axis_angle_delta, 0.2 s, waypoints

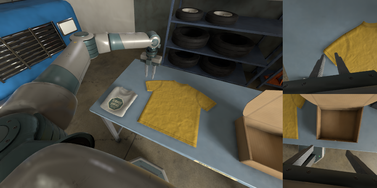R 368 -474 243, 1 11 -99, -8 -99 -11, 128. L 682 228 74, 0 1 -100, 0 -100 -1, 38. Base. Head 25 50. Camera 124 31 576, 58 27 -77, 42 -91 0

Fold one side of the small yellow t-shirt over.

right position: 1.2 1.6 -2.2; rotation: 0.86 0.03 -0.52 5.8
left position: 0.1 -0.1 -0.1; rotation: -0.82 0.09 0.57 0.4
base: 0.0 -0.1 0.0
